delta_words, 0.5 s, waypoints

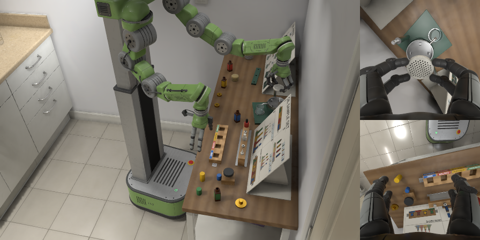R 30 1179 1223, 0 100 0, 40 0 92, 126, tips 18 -74 147, 18 74 147, -18 74 147, -18 -74 147. L 447 1173 1561, 0 100 0, -66 0 75, 41, tips 19 29 130, 18 -28 131, -18 -27 131, -18 28 131. Base. Camera 1350, -4 66 75, 100 6 0

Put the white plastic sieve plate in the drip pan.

R right 0 L right 1 down 83 away 1 tipaway 0 close 15t500495498i500507498m500507497r500495498 B500500500
